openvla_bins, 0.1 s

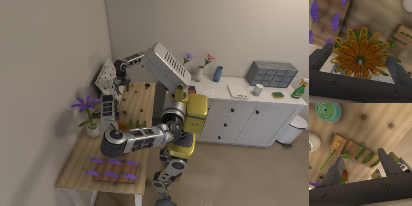R -224 -82 1213, -4 75 66, 77 -40 49, 70. L -242 145 995, -4 75 66, -16 -66 73, 110. Base. Camera 1031, 4 -75 -66

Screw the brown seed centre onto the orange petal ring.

133 123 143 127 133 133 162 119 132 117 128 127 126 255 128 128 128
